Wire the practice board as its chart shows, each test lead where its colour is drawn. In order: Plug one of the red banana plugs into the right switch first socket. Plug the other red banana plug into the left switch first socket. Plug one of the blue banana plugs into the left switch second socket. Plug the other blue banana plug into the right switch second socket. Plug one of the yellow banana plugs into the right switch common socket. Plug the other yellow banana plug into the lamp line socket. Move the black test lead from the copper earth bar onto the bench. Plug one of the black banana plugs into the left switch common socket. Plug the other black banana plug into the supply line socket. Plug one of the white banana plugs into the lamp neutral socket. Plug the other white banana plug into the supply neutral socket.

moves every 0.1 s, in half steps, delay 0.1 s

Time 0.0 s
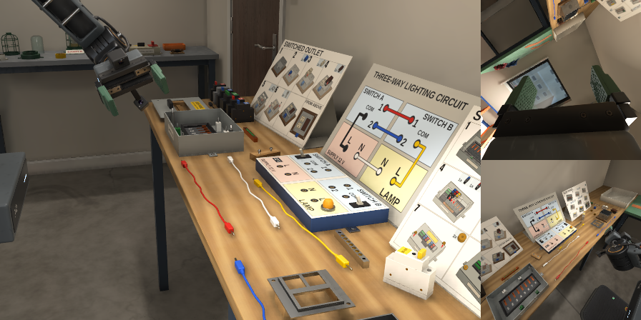C520 R452557481549533419586468539094e374486487

hold
R500494500
R500482500e500482500
R500470500e501468502
R500470500e504466502
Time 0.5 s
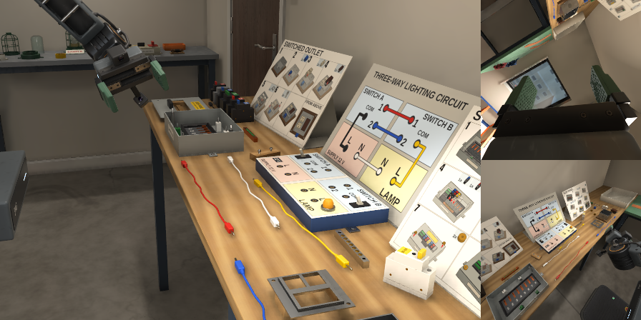C520 R452555481549533419586468539094e374485487

R500484500e501482502
hold
hold
B501500501
B508500506
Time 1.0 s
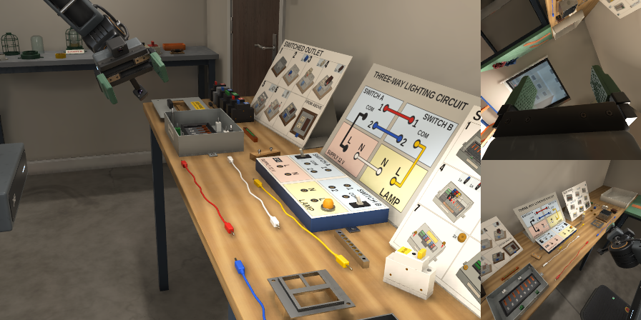C520 R452552481549533419586468539094e374480487

B520500514
B534501524
B545501532
B553502537
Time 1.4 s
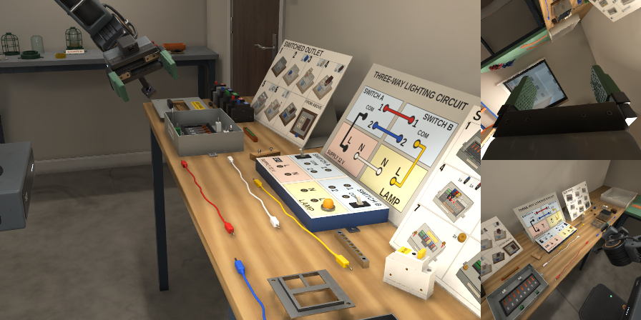C520 R459552487552533421585468542094e381480491

B559502541
B565503545
R503502503 B566503544
B565503544
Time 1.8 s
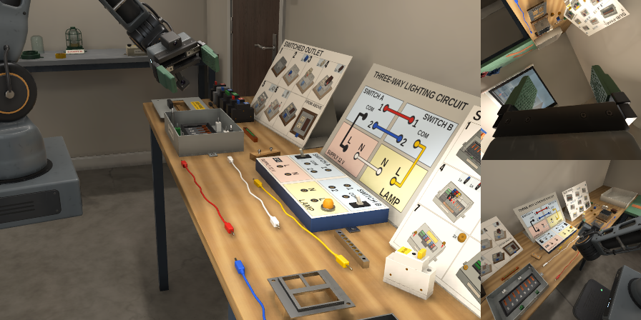C520 R480552509561533428579468552094e401480503

B560502540
B554502536
B545501530
B534501523
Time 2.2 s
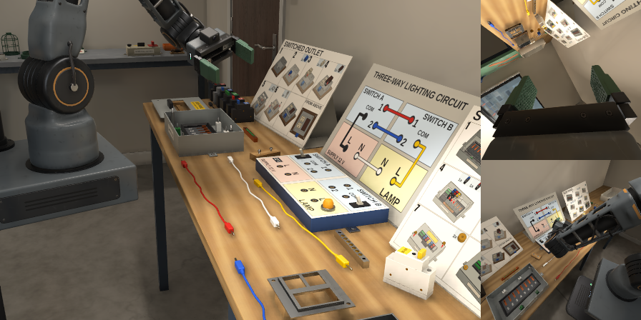C520 R499552534569533436572468562094e422480519

B522501514
R499498496 B509500506
hold
hold
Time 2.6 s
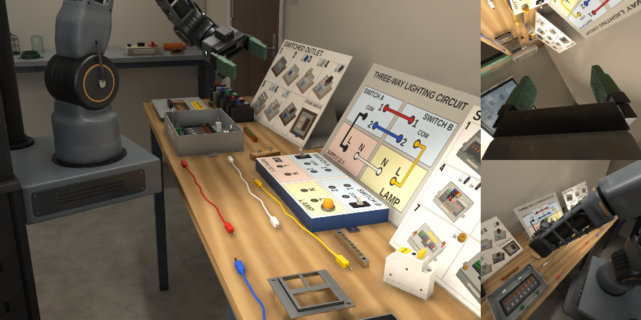C520 R506552545572533439569468565094e430480525

hold
hold
R494514484500504503466
R490532466501508507460
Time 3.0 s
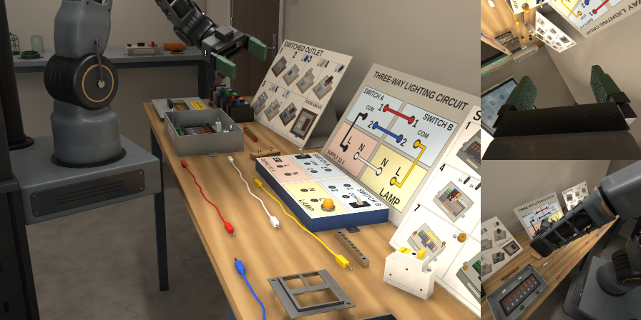C520 R505552544572533439569468565094e429480525

R486548449500510513460
R483558439501512517460
R478570427499516521500
R478578420499518524460
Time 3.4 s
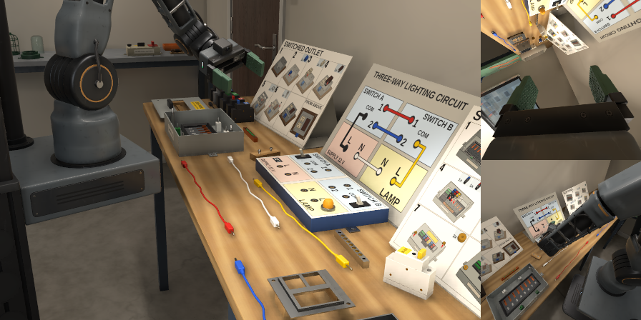C520 R503559536566537435575473561090e431481525

R475580417500516526460
R474580415503516526460
R475580417505516525465
R478580420505518522500
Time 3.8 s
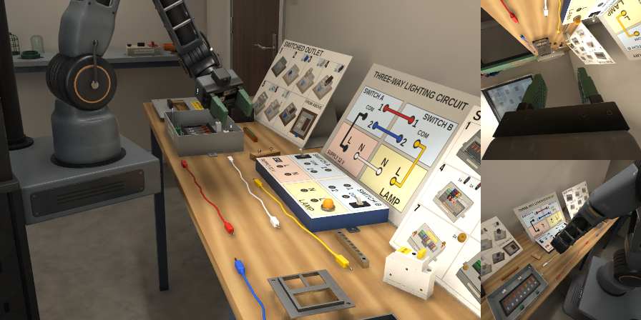C520 R498578517549549428586489550049e438482526

R479582418508522519500
R481582420510526515500
R485576429512526511500
R491566442512522505500
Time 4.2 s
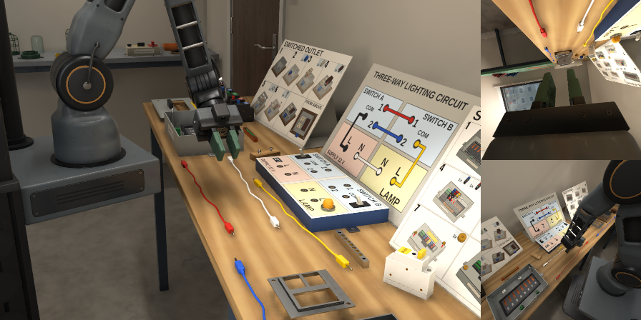C520 R494594501532558425593498538023e452488525

R494550458507516502500
R497536474503510500500
R500518490
R500506497
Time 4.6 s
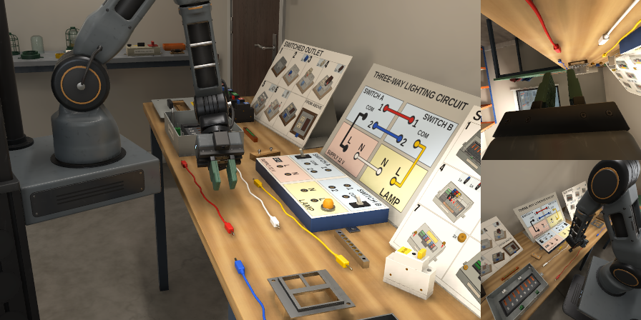C520 R493607489518564425597500523023e463494522

hold
hold
R503506487501498502500
R504512476
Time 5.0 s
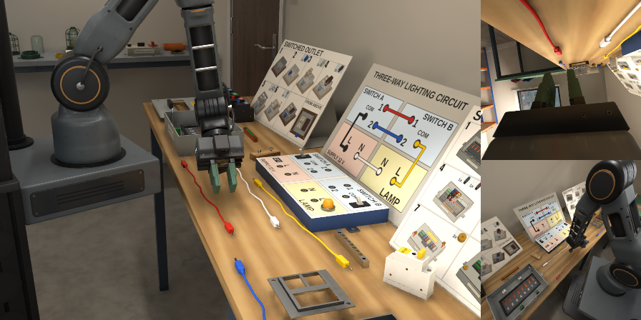C520 R493608489518564425597500523023e464495521

R505520465502498499500
R505526462502496499500
R505532465
R505532472
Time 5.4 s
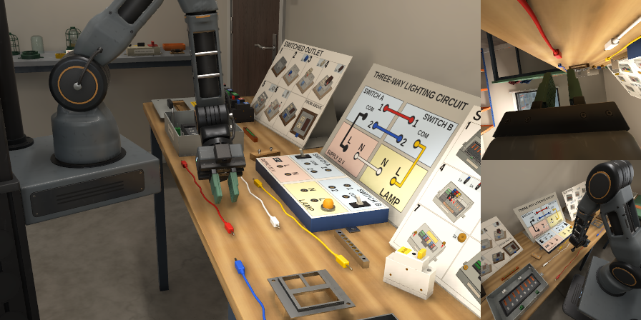C520 R494612482519565426597500525023e468497517

R505528481
R503522487
R501514494
R500508500
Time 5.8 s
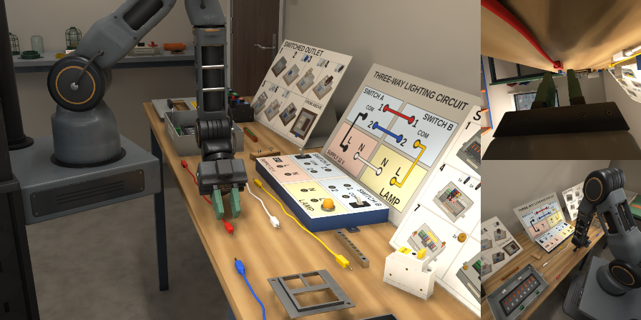C520 R494618478519565426597500526023e474502514

hold
hold
hold
R500502500
R500504500
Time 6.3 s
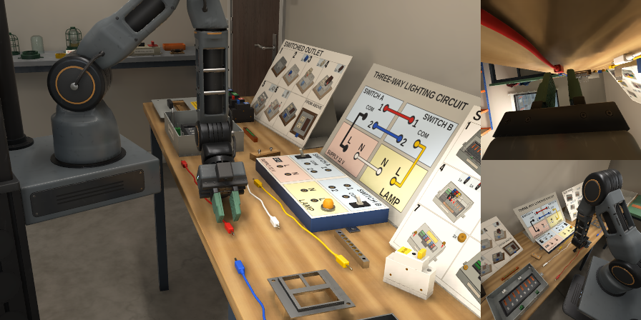C520 R495619478520565426597500526023e475503514

R500506500
R500506500
R500506500
R500506500
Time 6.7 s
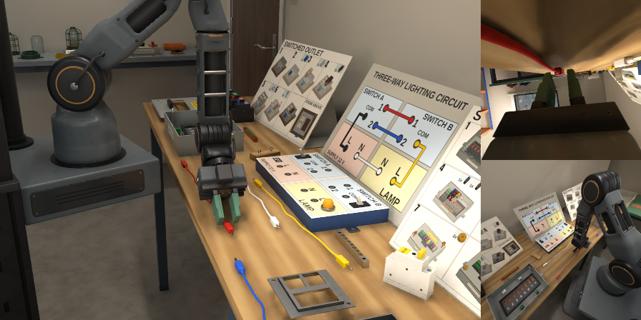C520 R495621478520565426597500526023e476504514

R500506500
R500506500
R500506500
R500506500
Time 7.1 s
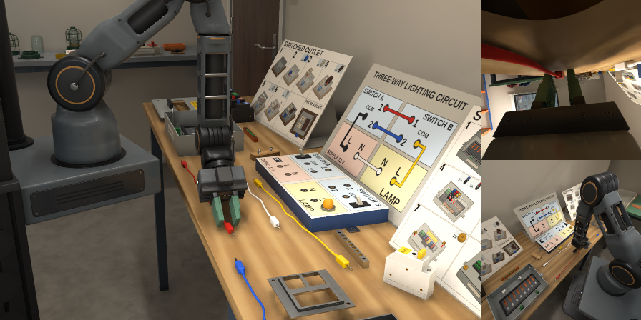C520 R495622478520565426597500526023e477506514

R500500500
hold
hold
hold
hold
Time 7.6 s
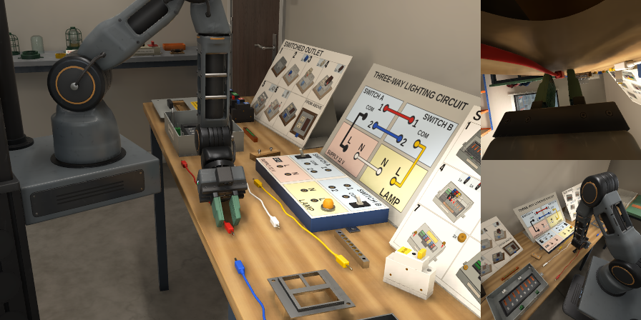C520 R495622478520565426597500526023e477506514

hold
R500500500500500500477
hold
hold
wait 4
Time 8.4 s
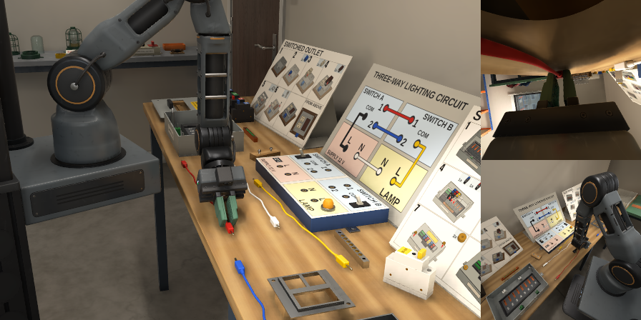C520 R495622478520565426597500526012e477506514

hold
R502486496501502502500
R508472491504506502500
R517462480513514503500
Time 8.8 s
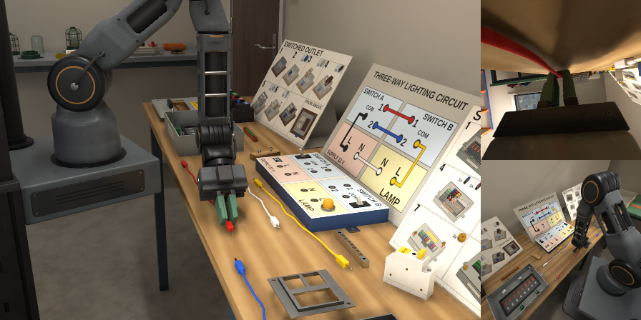C520 R495621477519565426597500525011e476505514

R530458470521522503500
R545454460529532504500
R557456456537538503500
R568458460544538500500
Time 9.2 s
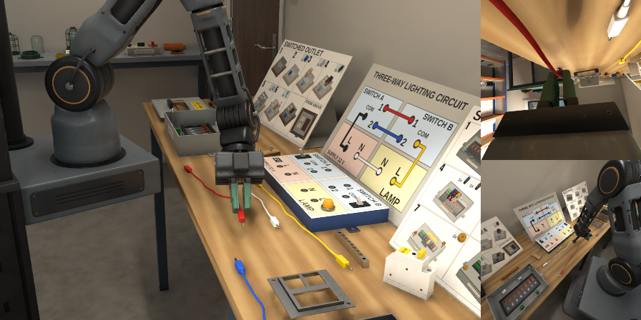C520 R502611470504577437600500506011e467496506

R573458466546536496500
R576462479546534493500
R581466488549532490500
R582470499551530486500
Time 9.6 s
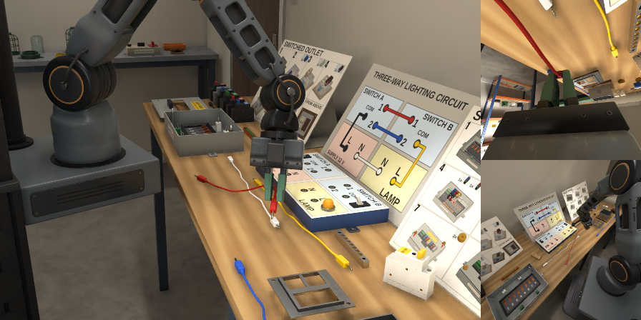C520 R518602463493594466598500480011e464495497

R580472509550528485500
R580478525550528482500
R577484537550528479500
R570490553546526477500
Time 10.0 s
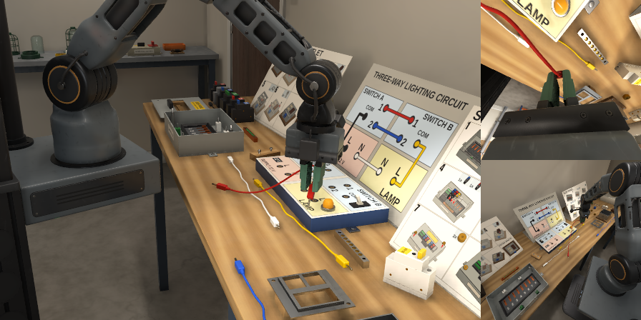C520 R535596466502600503592500460011e468499490

R562496566542524478500
R552504576535522479500
R542510582530520480500
R534514588527518483500
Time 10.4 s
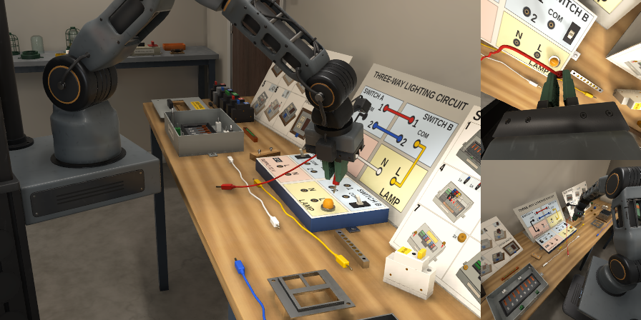C520 R546595478517595527585499447011e471503489

R531516591524516485500
R528518594521514485500
R524520592518512485500
R522522586517512486500
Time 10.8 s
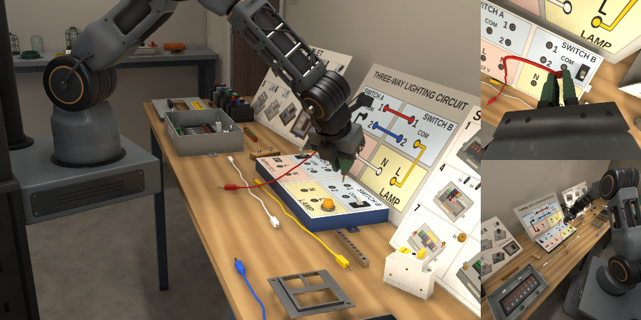C520 R554598496533585540578500437011e473504494

R520524577514510489500
R514524558509506492500
R510520541505504496500
R507516521504502499500
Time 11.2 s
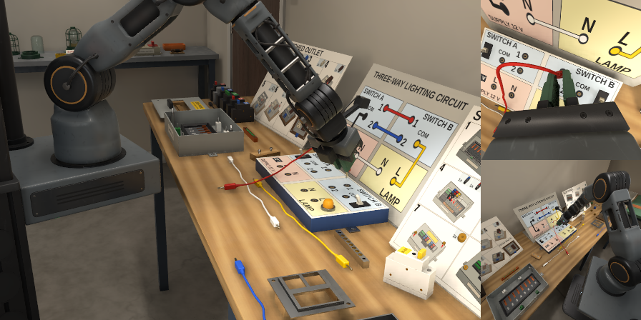C520 R559603513544577546573499432011e476506499

R503512510
R500508503500500500500
hold
hold
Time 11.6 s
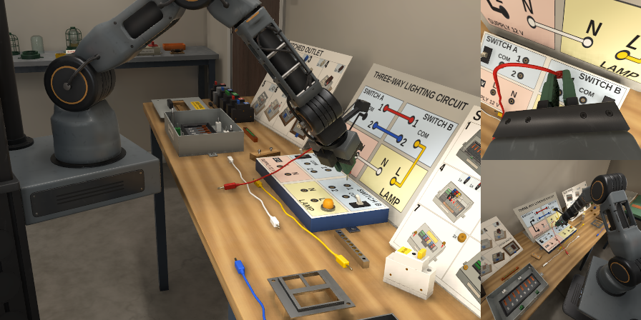C520 R560605515544577547573500431011e478508500

hold
R500500500
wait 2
R500502497
R501504494
R502506490
R502508493
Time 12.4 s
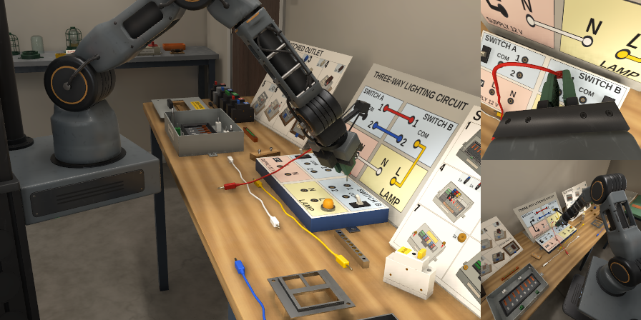C520 R560605514544577547573500431011e478508500

R502508496
R500510500
R500510500
R500510500
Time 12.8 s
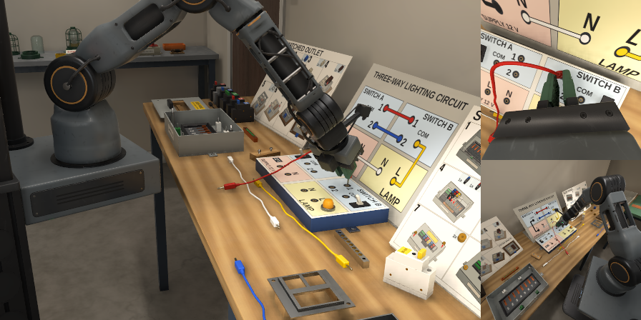C520 R560607513544577547573500431011e479510499

R500510500
R500512500
R500514500
R500514500
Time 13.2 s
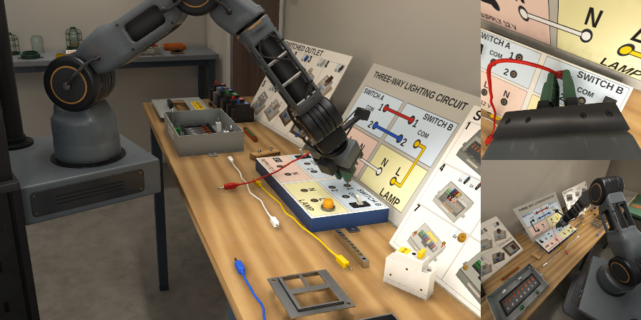C520 R560609513544577547573500432011e480511499

R500514500
R500516500
R500518500
R500522500
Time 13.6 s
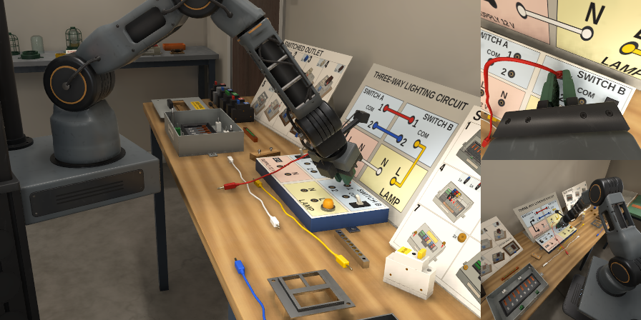C520 R560610513545576547573500432011e481512499

R500526500
R500522500
R500520500
hold
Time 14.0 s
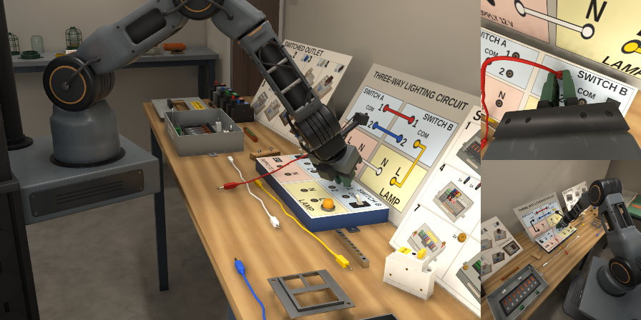C520 R560612513545575548573500432011e481513499

hold
hold
R500510500498502501500
R500502500500500500512
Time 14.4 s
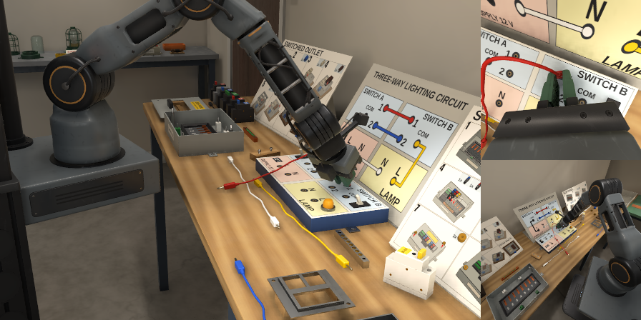C520 R560612513545575548573500432011e481513499

R500500500
hold
hold
hold
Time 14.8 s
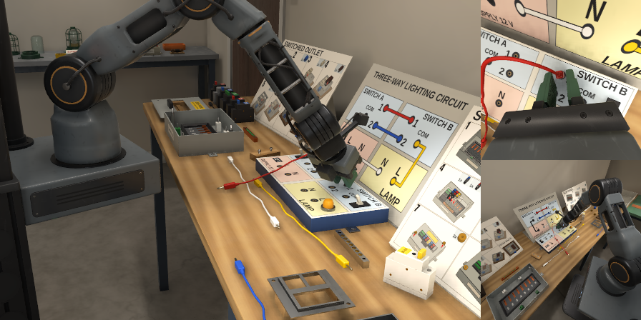C520 R560612513545575548573500432023e481512499

hold
R497498497
R486490486
R473480473500502503500
R456470466490504510500
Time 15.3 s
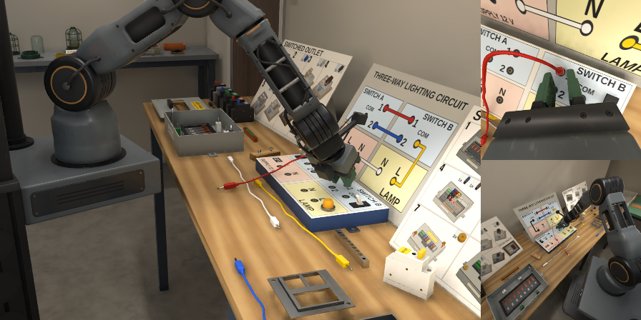C520 R558610511545575548573500432023e480511498

R446468469483508520500
R446476485475512529500
R452488498468514537500
R458496509467518538500
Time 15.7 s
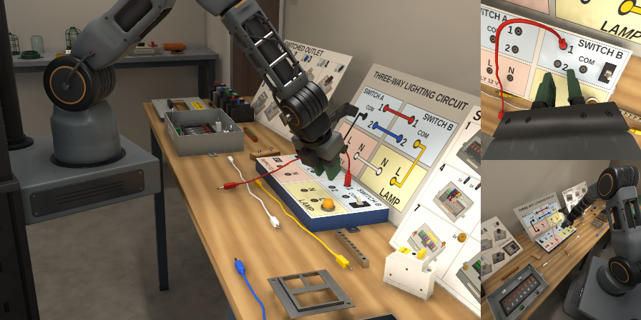C520 R547605506535587534568501427023e473502499

R461500512468520540500
R456498513469524541500
R453498513470528543500
R452498514473532543500
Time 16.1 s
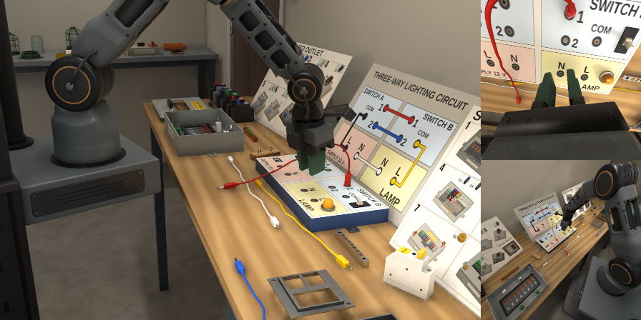C520 R538604508511599509555501416023e470499506

R453498515475532544500
R454498517479532546500
R458498519483532548500
R460498520485532548500
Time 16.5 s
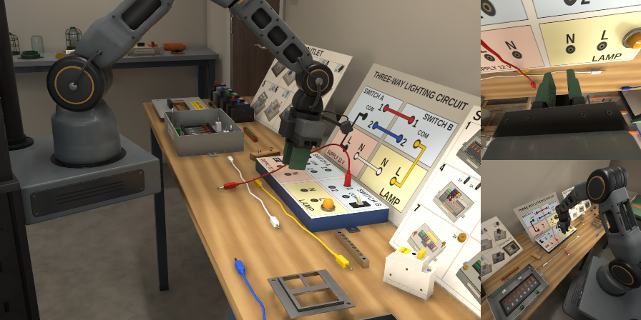C520 R528604511479597493533500406023e473501512

R460496520487530550500
R460496520492530550500
R463496521495530551500
R467498517497528547500
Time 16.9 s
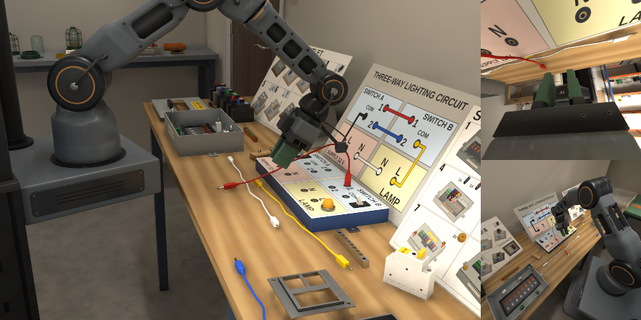C520 R520603516444583494511500401023e480510514

R472500516498524538500
R476506512502516527500
R481512508501510517500
R488510505500506510500
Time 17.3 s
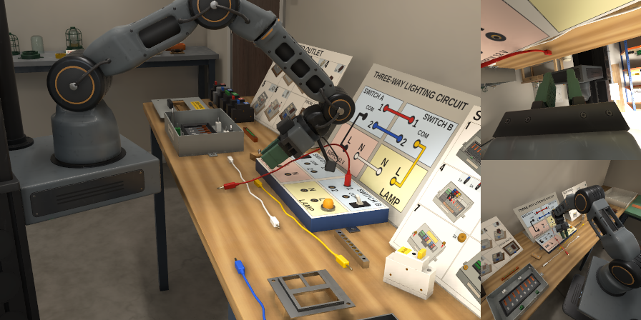C520 R514604519425566504495500400023e485518513

R494506502
hold
hold
hold
R488508507500496497500
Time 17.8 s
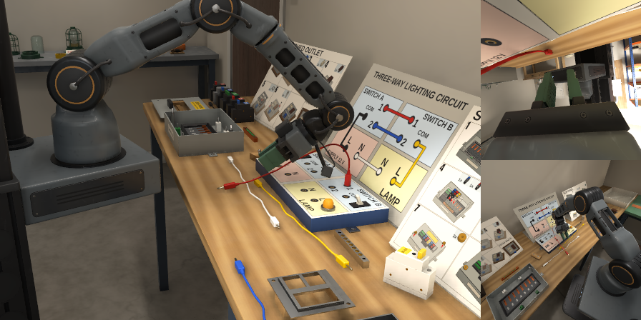C520 R513605519423564505493500400023e486520513

R473516515500490497500
R459522523499486496500
R454528525499484496500
R451534525501484494500
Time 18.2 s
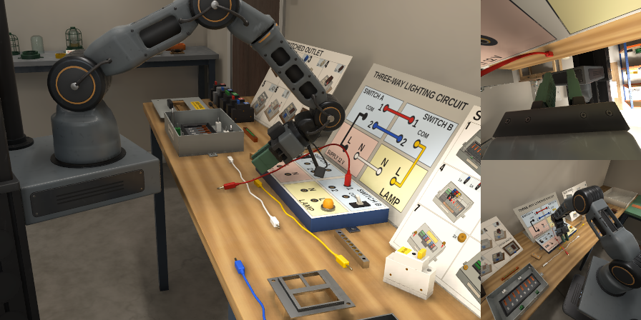C520 R508608522424565500499500400023e485518516

R452538524501484494500
R458538519500486497500
R463538515500490497500
R476534509500494497500
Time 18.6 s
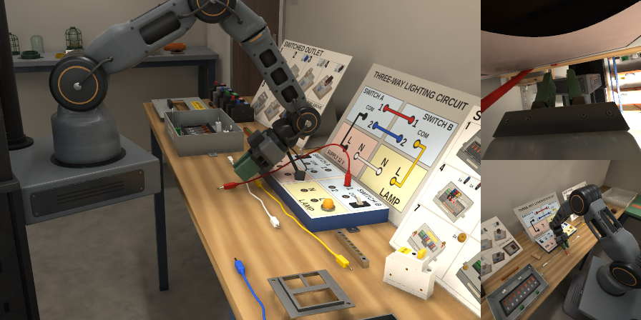C520 R498616527427568492511500401023e483516522

R485528504
R493520501
R497512500
hold
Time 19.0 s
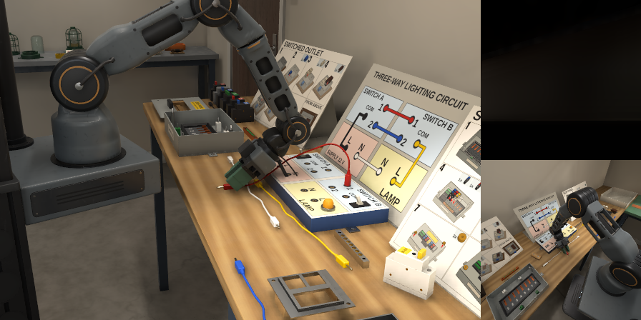C520 R495622528428569490514500401023e484518524

hold
R500504500500500500477
hold
hold
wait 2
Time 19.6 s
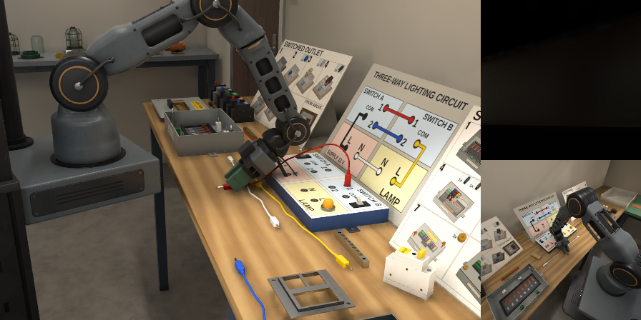C520 R494622528428569490514500401023e484518524

hold
hold
hold
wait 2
R504490499500502497500
